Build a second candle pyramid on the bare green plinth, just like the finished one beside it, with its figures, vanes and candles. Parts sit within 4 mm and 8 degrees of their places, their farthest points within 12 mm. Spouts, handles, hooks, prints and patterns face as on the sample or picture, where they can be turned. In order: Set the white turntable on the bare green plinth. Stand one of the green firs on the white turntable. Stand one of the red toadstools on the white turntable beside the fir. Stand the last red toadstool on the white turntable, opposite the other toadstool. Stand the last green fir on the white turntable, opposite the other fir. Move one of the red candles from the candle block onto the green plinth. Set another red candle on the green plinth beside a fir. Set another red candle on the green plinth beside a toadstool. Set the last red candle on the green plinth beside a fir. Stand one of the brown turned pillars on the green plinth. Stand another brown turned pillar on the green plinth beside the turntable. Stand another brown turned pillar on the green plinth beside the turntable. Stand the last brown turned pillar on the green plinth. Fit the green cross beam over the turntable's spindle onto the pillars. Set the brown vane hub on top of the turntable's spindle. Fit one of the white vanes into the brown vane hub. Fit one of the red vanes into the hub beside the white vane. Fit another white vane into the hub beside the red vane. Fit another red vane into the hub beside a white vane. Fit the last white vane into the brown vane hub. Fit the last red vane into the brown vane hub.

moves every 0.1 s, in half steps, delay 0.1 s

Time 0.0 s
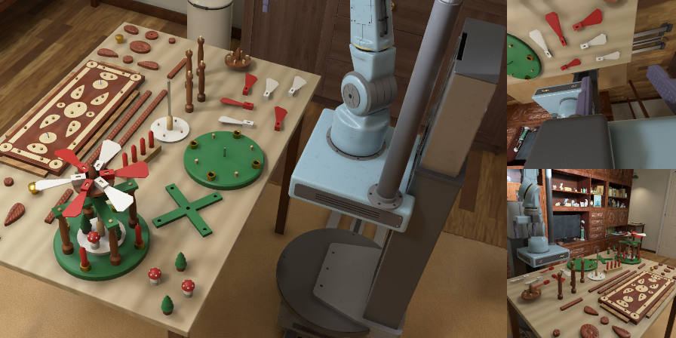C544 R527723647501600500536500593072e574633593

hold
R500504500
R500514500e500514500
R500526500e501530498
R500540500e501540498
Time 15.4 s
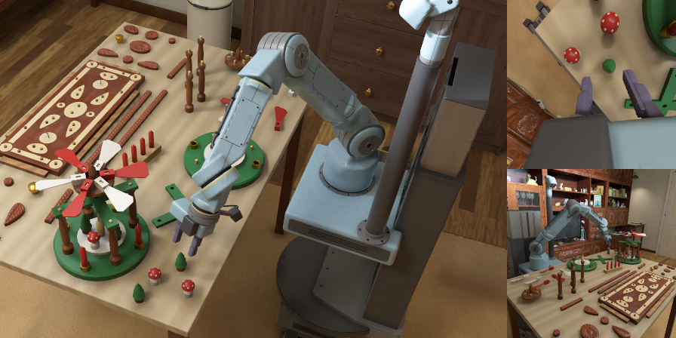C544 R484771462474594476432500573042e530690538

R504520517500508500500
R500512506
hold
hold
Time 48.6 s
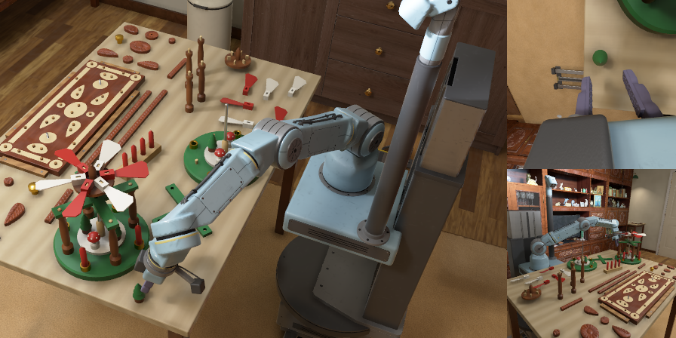C544 R461774439466594504511499599042e528722500

R494518500499498502500
R487534501
R482544502
R484544503
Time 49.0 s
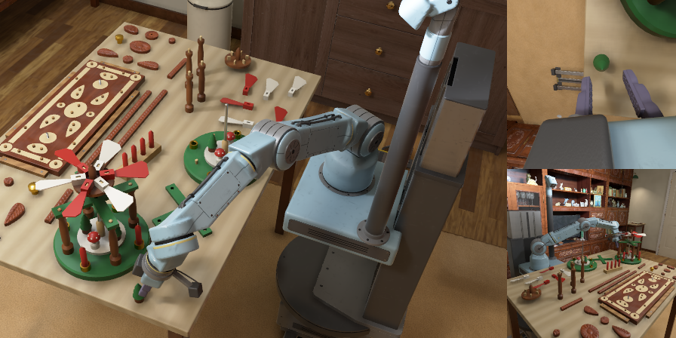C544 R459779439466594504510500600042e528723501

R485540501
R487534501
R490524503
R495516507
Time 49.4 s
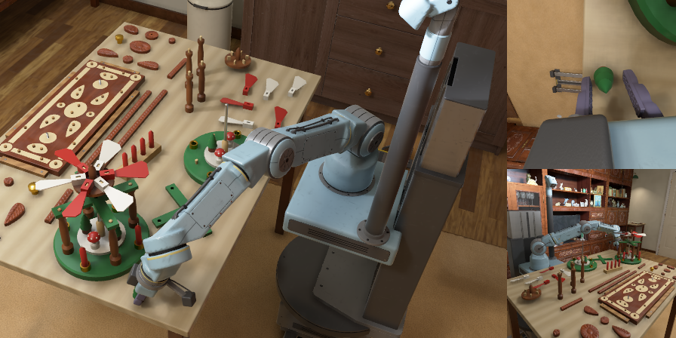C544 R456787439466594504510500600042e525729500

hold
R499502502
R500500500
R500500500500500500460
R500500500500500500460
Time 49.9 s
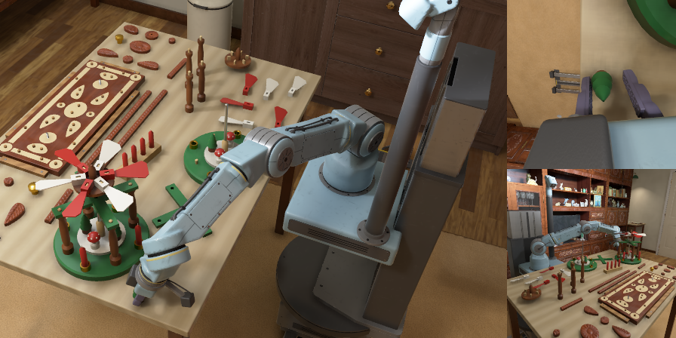C544 R456789440466594504510500600042e524729500

R500500500500500500461
hold
hold
hold
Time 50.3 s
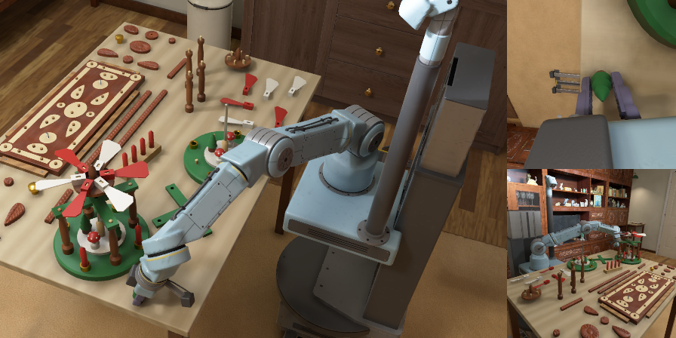C544 R456789440466594504510500600026e524729500

hold
hold
R502490501
R505480504
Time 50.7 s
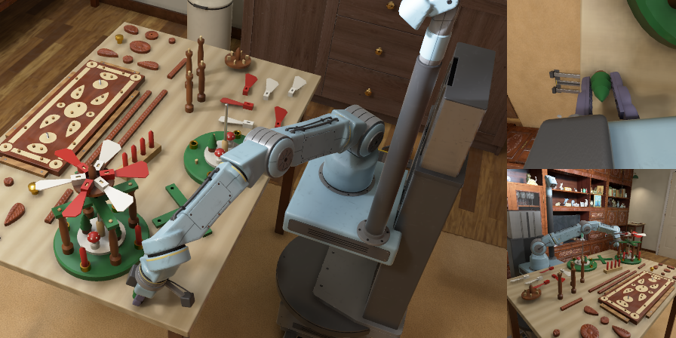C544 R456789440466594504510500600025e524729500

R520472520500502500500e505450526
R535468537e511418545
R548470554500502500500
R552478562500502500500
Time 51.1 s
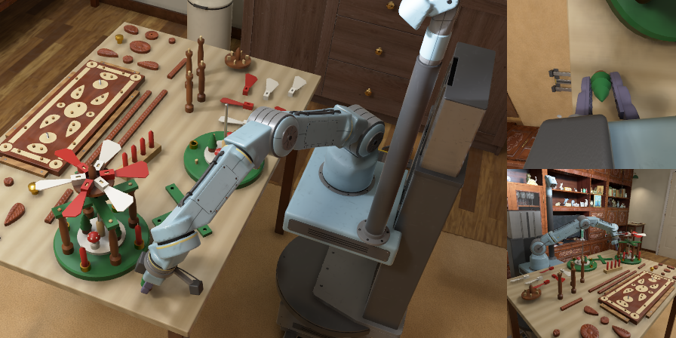C544 R461782446465594504511500599025e526718506

R554482573501504498500
R559484588501508498500
R561488600500510500500
R562490608500510500500
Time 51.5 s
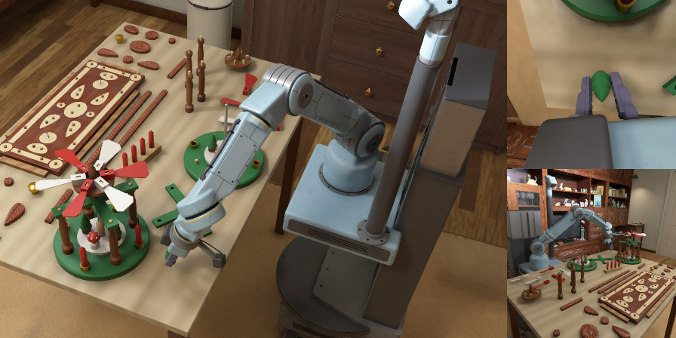C544 R473779463465594505515500599025e533698518

R559492612501510498500
R558494613503510499500
R556494615503510499500
R552496618501510498500
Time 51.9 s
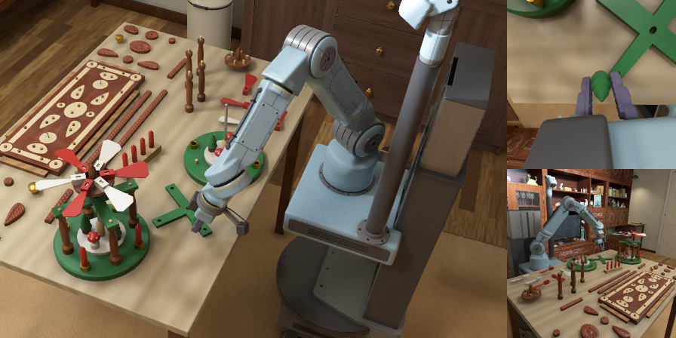C544 R486777487466594507522500598025e544683533

R549496616501510498500
R545496615501510498500
R541494618502510501500
R540494622502510501500
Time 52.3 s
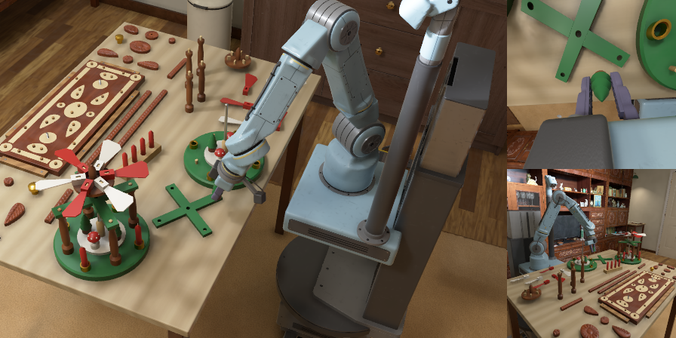C544 R497776513467594510529500596025e556673546

R537494618501510498500
R531496616501508498500
R527498610500506500500
R522502591500504500500
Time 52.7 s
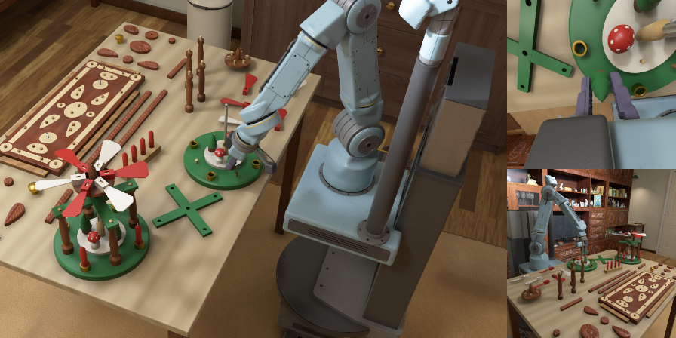C544 R505775539468594512535500594025e568667557

R515508569
R507512543
R502512522
hold
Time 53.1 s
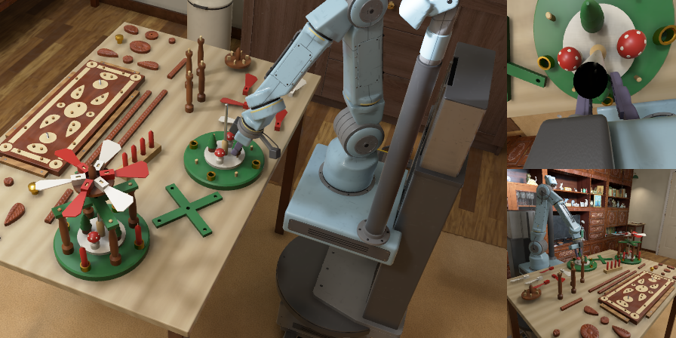C544 R508777552468594512536500593025e573665562

hold
R500500500
hold
R500502500
R501502498500502500500
R501504498
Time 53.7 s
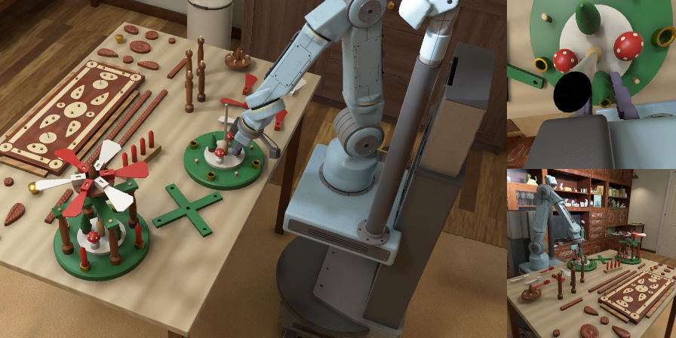C544 R508777552468594512536500593025e572666562

R503508499
R503512499
R500512500
R500512500
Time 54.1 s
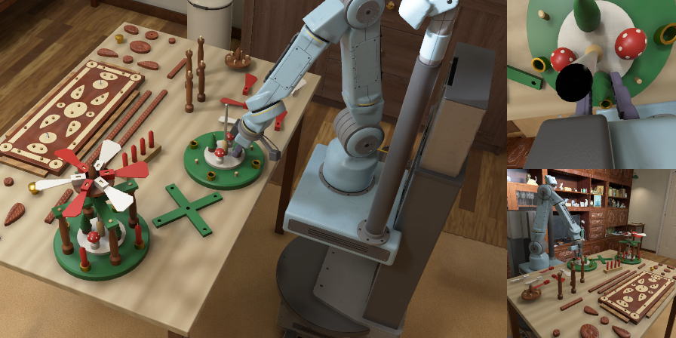C544 R508779552468594513537500593025e571666561

R500512500
R500512500
R500512500
hold
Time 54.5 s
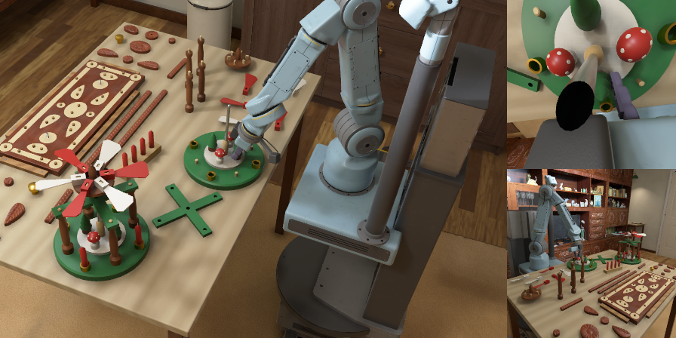C544 R508781552468594513537500593025e569666561

R500500500
hold
hold
hold
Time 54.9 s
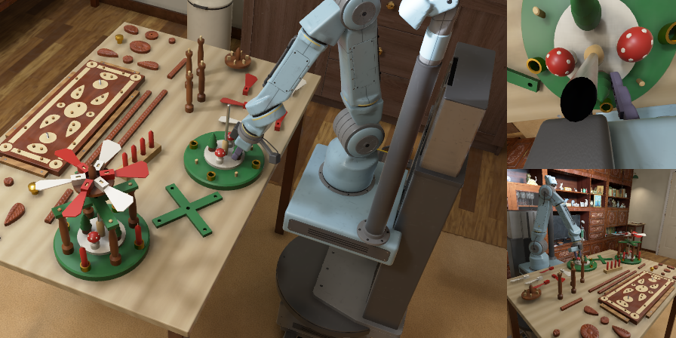C544 R508781552468594513537500593025e569666561

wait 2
R497500501
R496500500499502497500
hold
R496500500500500500510
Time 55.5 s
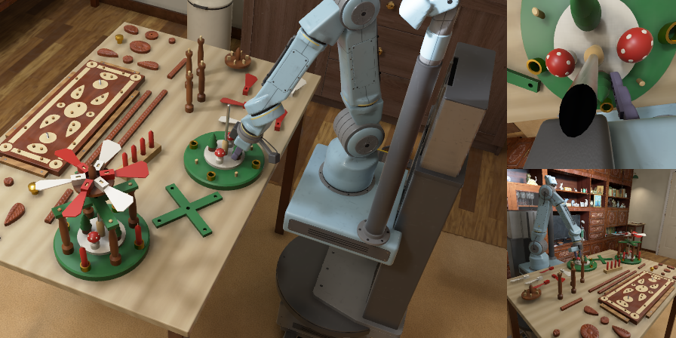C544 R508781552469594512538500592025e568666561

R497500501500498500508
hold
R500500500
hold
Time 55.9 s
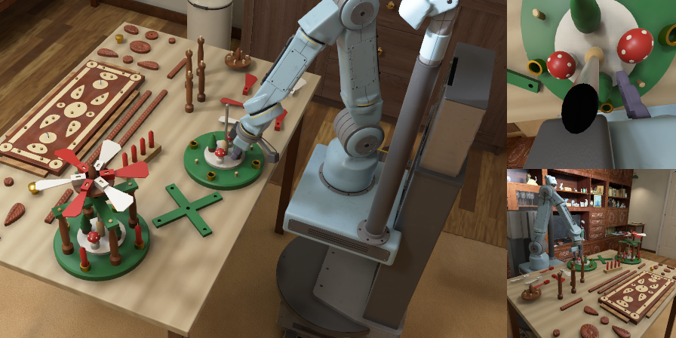C544 R507781552469594512537500593033e568667561

hold
R500500500500500500467
hold
hold
hold
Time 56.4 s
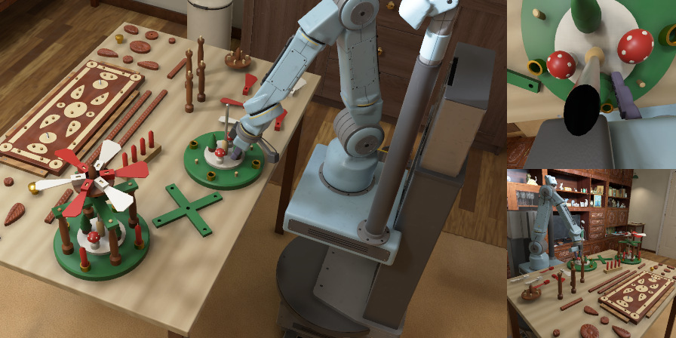C544 R507781552469594512537500593027e568667561

hold
hold
hold
hold
R500502500
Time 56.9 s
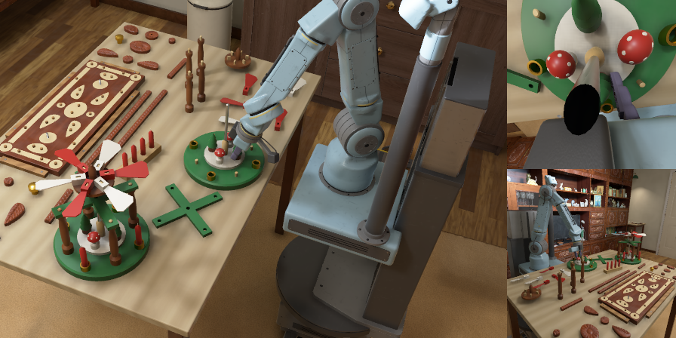C544 R507781552469594512537500593025e568667561

R499508502
R499512502502500501500
R499512502
R500500500
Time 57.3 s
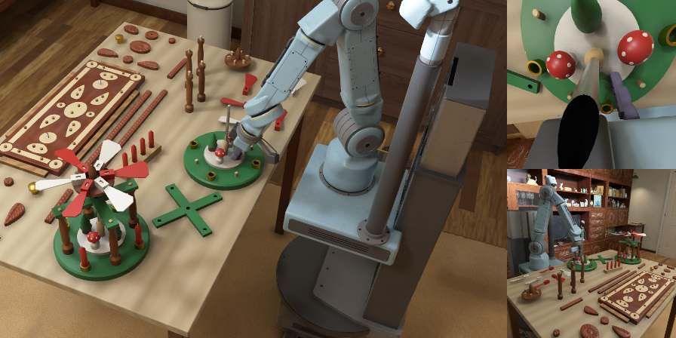C544 R507782552468594513537499593025e567667560

R498500499498500499500
hold
hold
R499500502
